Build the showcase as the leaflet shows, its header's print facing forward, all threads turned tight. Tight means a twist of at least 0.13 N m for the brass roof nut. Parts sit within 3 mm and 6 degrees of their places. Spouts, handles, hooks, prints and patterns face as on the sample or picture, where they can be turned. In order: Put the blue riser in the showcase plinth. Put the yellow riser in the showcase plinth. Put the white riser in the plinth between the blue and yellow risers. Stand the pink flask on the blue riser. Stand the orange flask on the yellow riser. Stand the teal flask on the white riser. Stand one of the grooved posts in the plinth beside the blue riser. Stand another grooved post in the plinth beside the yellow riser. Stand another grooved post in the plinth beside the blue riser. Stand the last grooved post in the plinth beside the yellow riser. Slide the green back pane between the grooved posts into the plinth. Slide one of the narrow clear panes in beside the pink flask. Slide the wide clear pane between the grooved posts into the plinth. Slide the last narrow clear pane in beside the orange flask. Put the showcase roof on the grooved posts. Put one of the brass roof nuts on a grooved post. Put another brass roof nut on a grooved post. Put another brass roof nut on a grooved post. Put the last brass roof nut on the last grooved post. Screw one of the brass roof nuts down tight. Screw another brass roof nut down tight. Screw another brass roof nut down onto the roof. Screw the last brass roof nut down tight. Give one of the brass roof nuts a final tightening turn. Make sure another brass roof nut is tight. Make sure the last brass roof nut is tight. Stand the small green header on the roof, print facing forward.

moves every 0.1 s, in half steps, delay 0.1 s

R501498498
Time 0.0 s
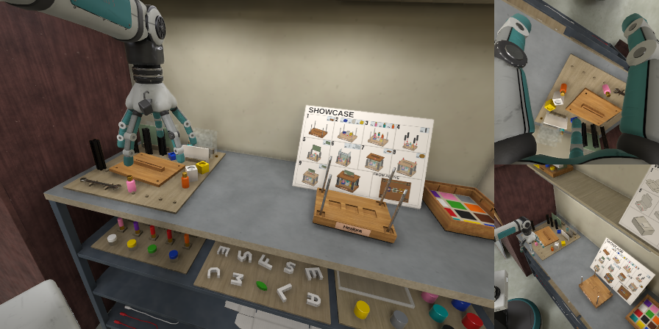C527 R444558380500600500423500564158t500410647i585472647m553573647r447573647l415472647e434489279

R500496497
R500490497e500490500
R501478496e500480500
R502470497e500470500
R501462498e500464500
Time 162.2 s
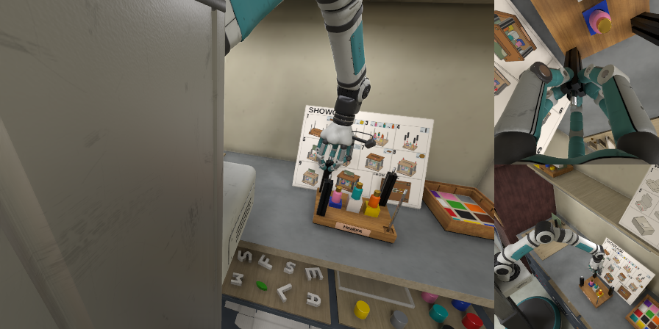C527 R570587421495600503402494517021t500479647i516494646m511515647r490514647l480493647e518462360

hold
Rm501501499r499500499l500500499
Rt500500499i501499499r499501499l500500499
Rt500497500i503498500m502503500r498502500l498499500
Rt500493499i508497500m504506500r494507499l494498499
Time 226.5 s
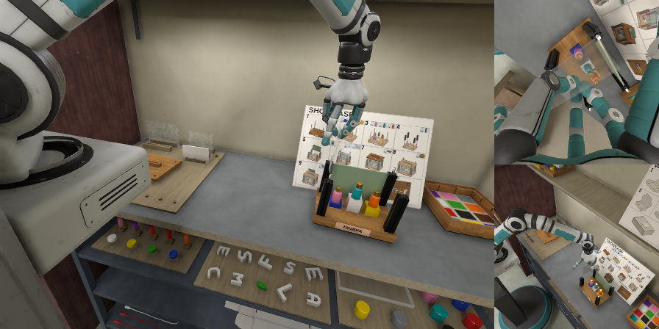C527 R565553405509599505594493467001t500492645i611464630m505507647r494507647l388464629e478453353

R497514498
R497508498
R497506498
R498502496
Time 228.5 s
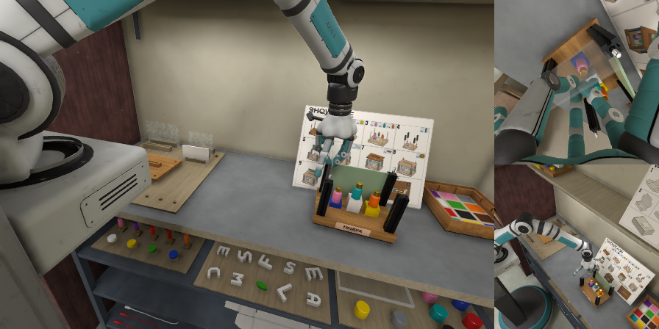C527 R565577406510599503594491467001t500492645i611464630m505507647r494507647l388464629e484462358

R497534498
R497518498
R498508499
R497508498
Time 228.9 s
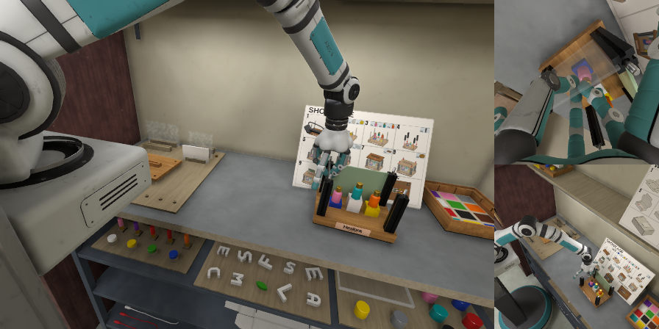C527 R565586406510599503594491467001t500492645i611464630m505507647r494507647l388464629e486466359

hold
hold
R497498500
hold
hold
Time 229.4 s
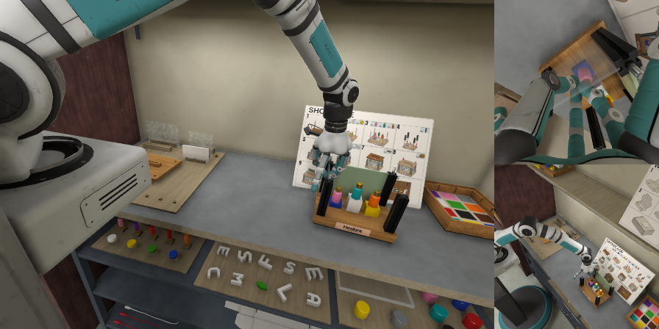C527 R565587406510599503594491467001t500492645i611464630m505507647r494507647l388464629e487467360

hold
Rt500512492m492489492r508489492
Rt500499500m501500500r499500500
Rr499500500
Rm501500500r499500500
Rt500500499m501500499r499500499
Rt500499499m501500499r499500499
Rt500495500m503504499r497504499
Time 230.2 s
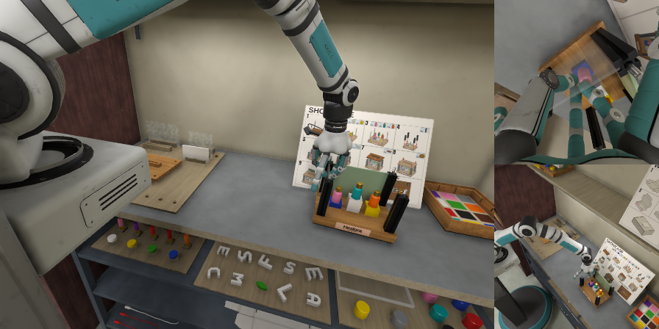C527 R565587406510599503594491467005t500490645i611464630m507509648r492509648l388464629e487467360

Rt500492501i501500500m504505499r497506498
Rt500494502r498505499l499500500
Rt500498501m501502500r500502500l500500501
Rl499500500
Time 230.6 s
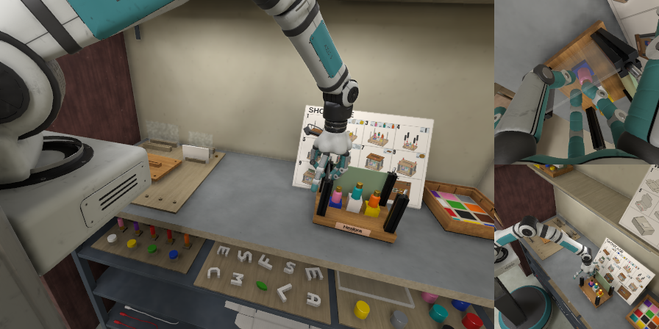C527 R565587406510599503594491467016t500483646i613464629m510513646r490513646l388464629e487467360

Rt500501500
hold
hold
R498482499
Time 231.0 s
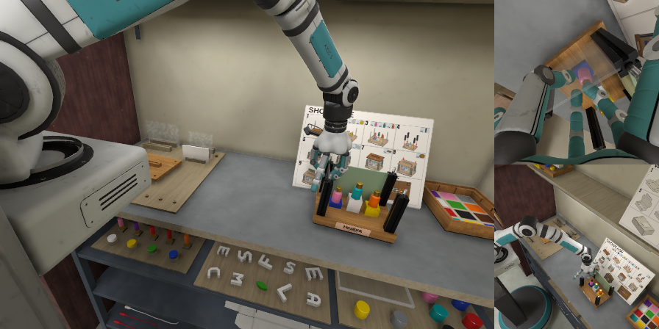C527 R565587406510599503594491467016t500484646i612464629m510513646r490513647l387464629e487467360

R494466501500498500500
R474452519499488502500
R451448541498478503500
R427462564495468504500m500499500
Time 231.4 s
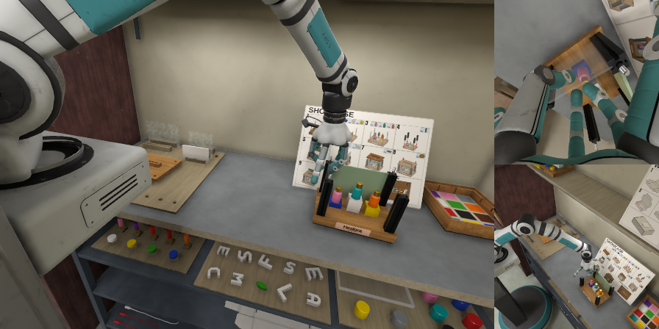C527 R562580409510599503596492473017t500484646i612464629m510514646r490514647l387464629e484464359

R411480579495460504500
R405488587497456505500
R404488586495456507500
R405488584495456507500
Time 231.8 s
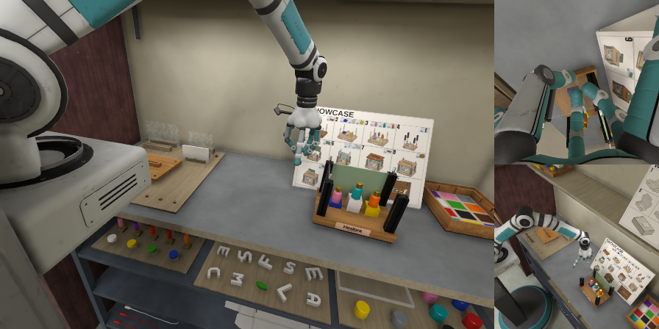C527 R543575426506600502600494503016t500484646i612464629m510513646r490514647l387464629e476459366

R406488583498456506500
R414488576498460506500
R423488566499466504500
R445492546499474504500
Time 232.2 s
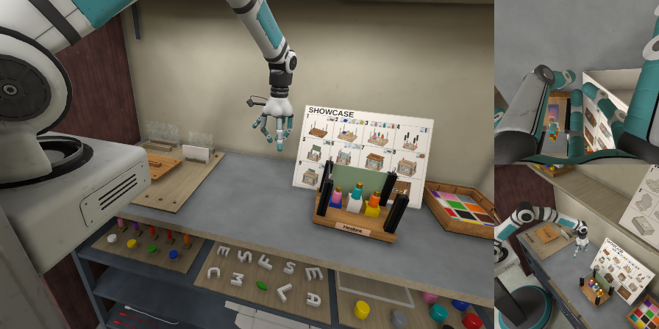C527 R523573444502600500594498534016t500484646i612464629m510513646r490514647l387464629e468459374

R466494527500484503500
R486496512
R496498502502498501500
hold
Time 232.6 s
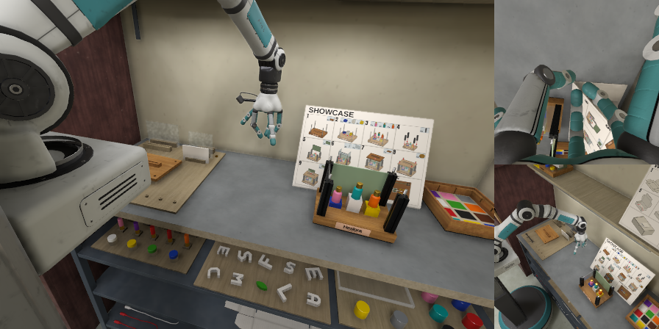C527 R517572450500600500590500544016t500484646i612464629m510513646r490514647l387464629e464460377

hold
hold
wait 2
R502498497
hold
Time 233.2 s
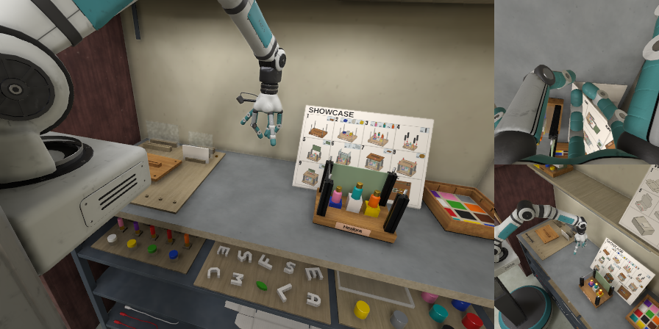C527 R517573449500600500590500544016t500484646i612464629m510513646r490514647l387464629e464460377

hold
hold
B500503500
B500512500
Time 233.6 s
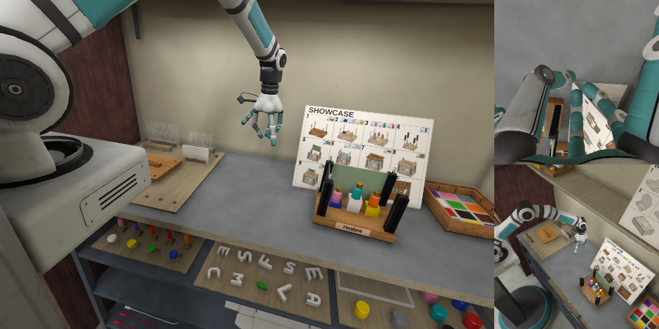C527 R517573449500600500590500544016t500484646i612464629m510513646r490514647l387464629e465460377

B500525500
R493496500498500499500 B500538501
R490496500 B500548501
B499556501
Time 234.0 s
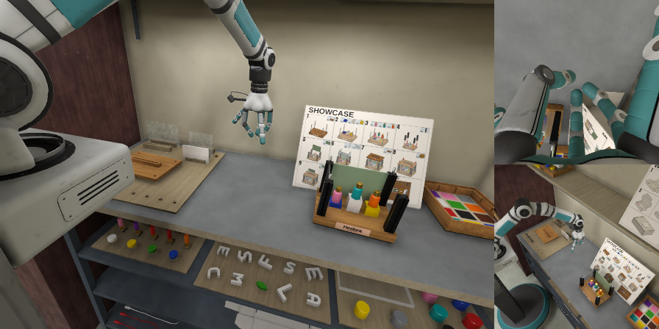C527 R505572453500600500590500544016t500484646i612464629m510513646r490514647l387464629e455460380

B499561501
B500563501
B500561501
B500557501
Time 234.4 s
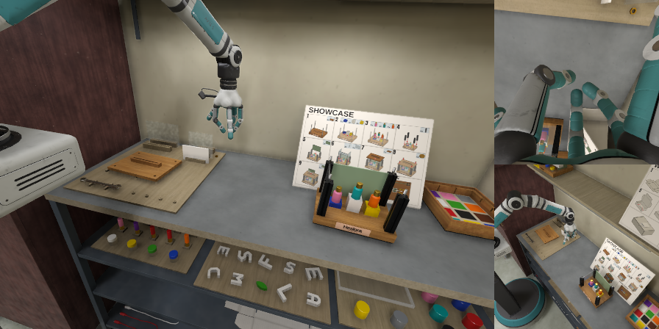C527 R482572458500600500590500544016t500484646i612464629m510513646r490514647l387464629e430460386

B500551501
B500543501
B499531501
B499518500
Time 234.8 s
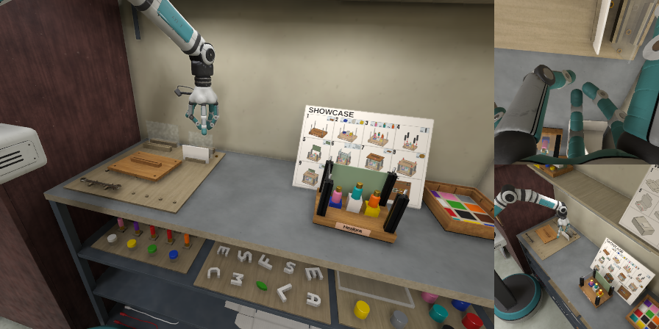C527 R457572465500600500590500544016t500484646i612464629m510513646r490514647l387464629e408460392

hold
hold
hold
hold
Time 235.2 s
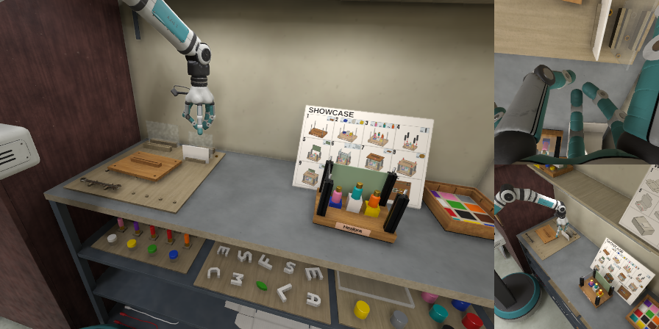C527 R456573465500600500590500544016t500484646i612464629m510513646r490514647l387464629e403460393

hold
hold
hold
hold
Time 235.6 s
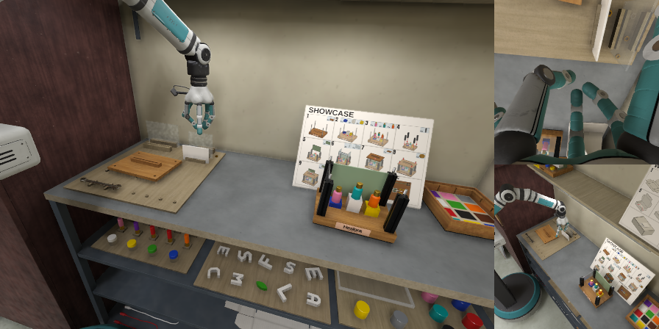C527 R455572465500600500590500544016t500484646i612464629m510513646r490514647l387464629e403460393

R490496507500496500500
R476494520500490500500
R455492539501482498500
R436488555502474497500
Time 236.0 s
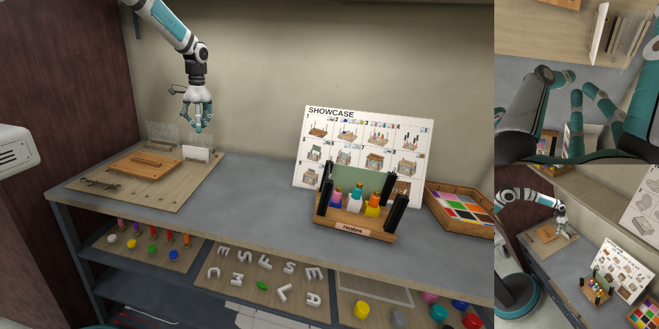C527 R452572469500600500587500549016t500484646i612464629m510513646r490514647l387464629e402460394

R420484571502468497500
R414484579501464498500
R412484582501462498500
R410482581504462498500
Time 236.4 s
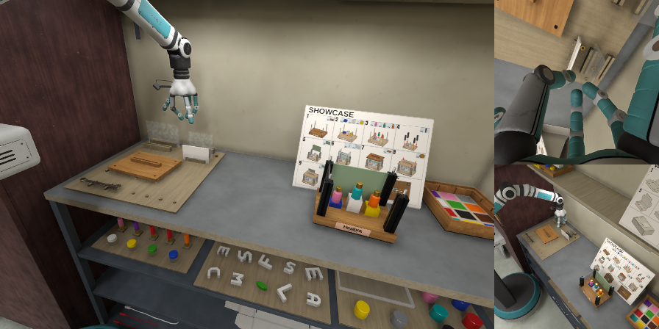C527 R435569485502600501572498569016t500484646i612464629m510513646r490514647l387464629e394462400

R410480581504462498500
R410480581502462497500
R412482582502462497500
R413482580501464498500
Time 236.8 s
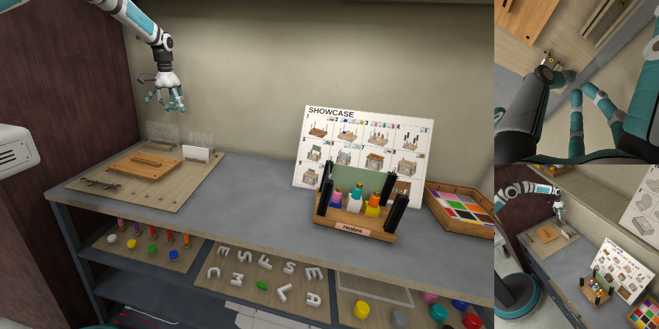C527 R415565503504600503549495587016t500484646i612464629m510513646r490513647l387464629e385467408

R420486573501466498500
R433492563502470497500
R458506539501482498500
R482516514502492501500
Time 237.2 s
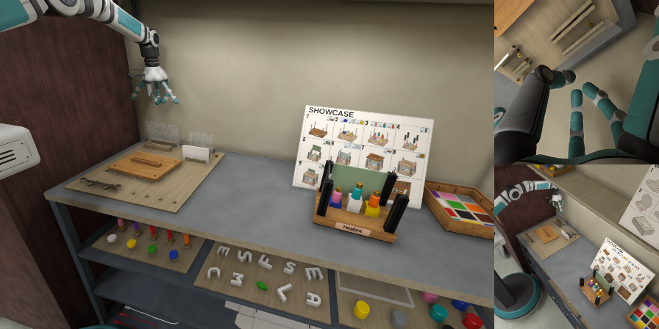C527 R398563519505600505527494596016t500484646i612464629m510513646r490514647l387464629e377479416

R499512502
hold
hold
hold
hold
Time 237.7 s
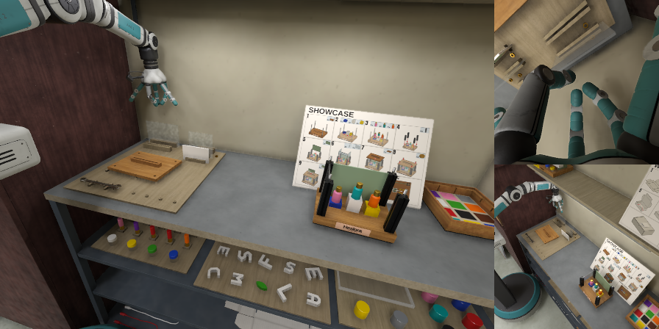C527 R397566520504600505526494596016t500484646i612464629m510513646r490513647l387464629e377482418

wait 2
R503496495
hold
R502498497
hold
Rt500499500m500501500
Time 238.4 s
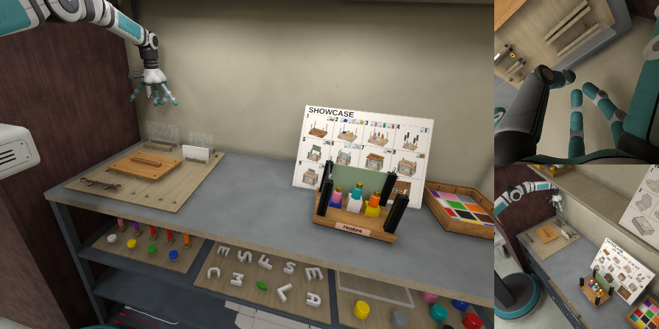C527 R397566520504600505526494596016t500484646i612464629m510513646r490514647l387464629e377482417

R501506498
R503520500
R506542502
R508560503500500497500
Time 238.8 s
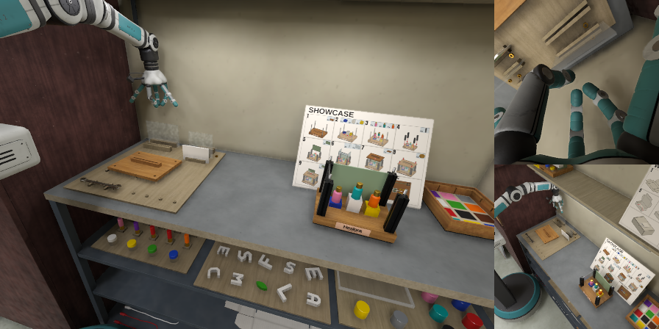C527 R397567520504600505526494596017t500483646i612464629m510514646r490514647l387464629e377484418

R508576503
R506578502
R506568499
R502550497
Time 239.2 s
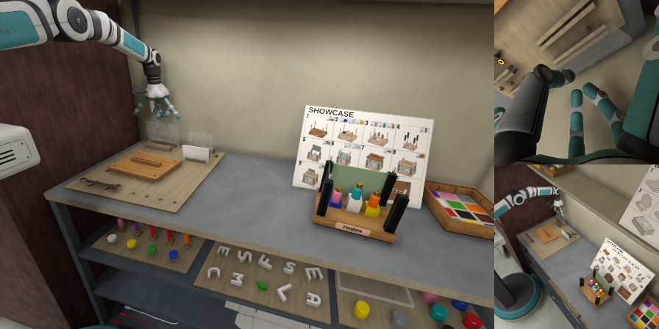C527 R399584521506600505526494596017t500483646i612464629m510514646r490514647l387464629e377494421

R501534496
R501522496
R501510496
hold
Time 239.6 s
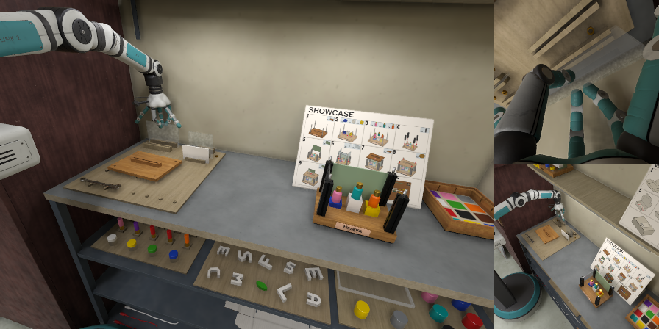C527 R399593521506600505526494596017t500483646i612464629m510514646r490514647l387464629e378499422

hold
Rt500501500m500499500r501498500
Rt500505500m498496500r503495500
hold
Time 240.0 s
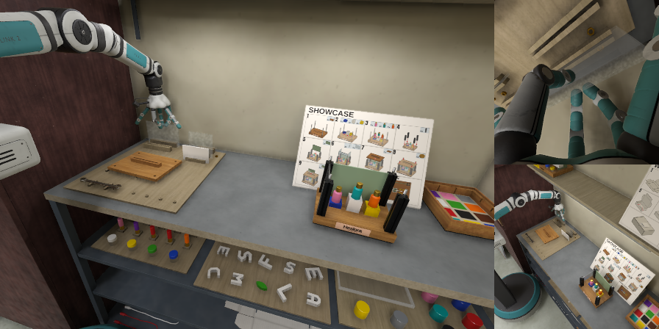C527 R399593521506600505526494596016t500484646i612464629m510514646r491513647l387464629e378499422

Rt500505500m497496500r504495499
Rt500505500m497496500r504495499
Rt500505500m497496500r504495501
Rt500501500m496496500r503497501
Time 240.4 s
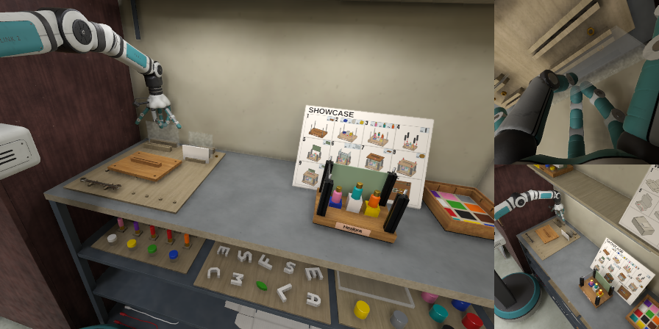C527 R399593521506600505526494596006t500490647i612464629m508509647r494508647l387464629e378499422

Rt500499499m495494501r501500498
Rt500506497m493492499r505493496
Rt500517491i496501504m491489490r511486490l503500502
Rt500525484i494502505m486483481r516480484l506501505
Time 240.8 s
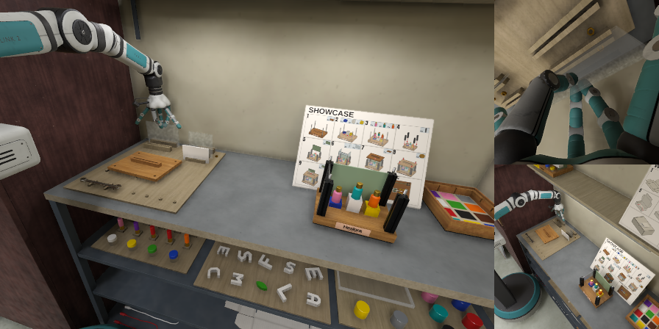C527 R399593521506600505526494596003t500490647i612464629m506507650r494507648l387464629e378499422

R502498497t500527480i494502505m484480478r518478480l506502505
Rt500526481i494502505r517477481l506502505
Ri494502505m484480481r518475482l506502505
Rt500525482i494502504l506502505
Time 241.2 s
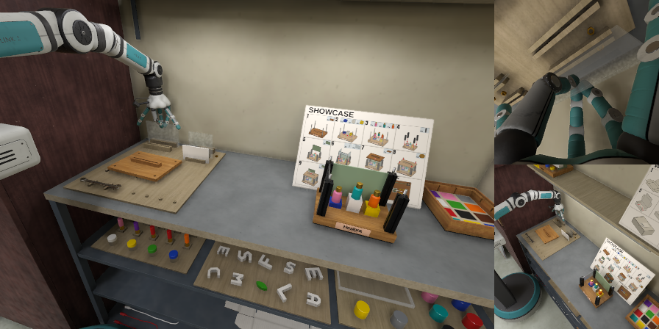C527 R399593521506600505526494596001t500492646i606466635m506507648r495507648l394466635e378499422

Ri494502504m484480482r518475481l506502504
Rt500526481i494502504r518475480l506502504
Ri505498495m484481483l495498496
Rl494498495
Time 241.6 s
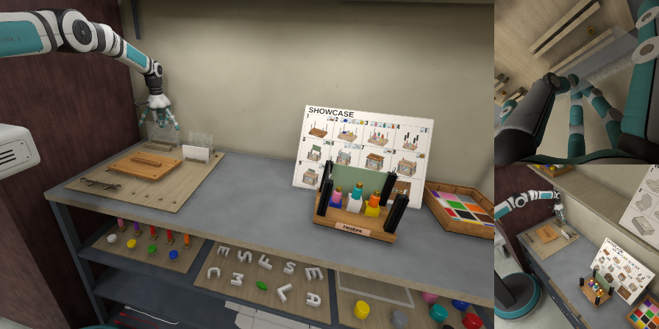C527 R399593521506600505526494596000t500492647i598468640m506506647r496506650l401468640e378499422

Ri507497494
Ri510497492l495499495
Rl493498494
Rl494498494
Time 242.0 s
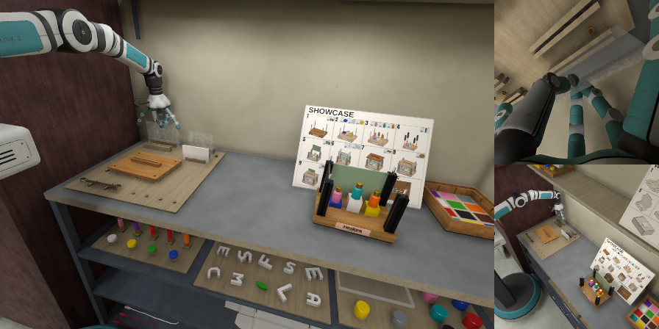C527 R399593521506600505526494596000t500492647i608465632m506506647r496506650l394466634e378499422

hold
hold
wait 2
R501488496
R501476496
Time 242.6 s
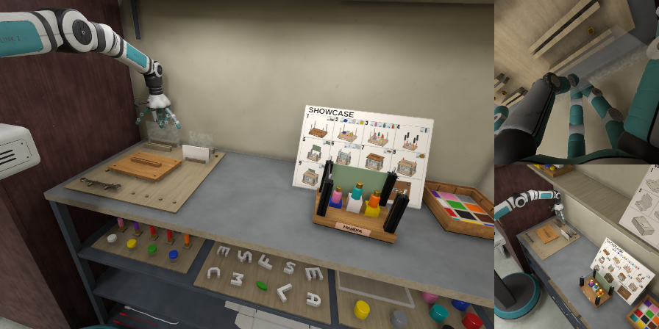C527 R399593521506600505526494596000t500492647i612464630m506506647r496506650l390464631e378499422

R501460498
R502450494
R507440480499500502500
R511436464499502502500
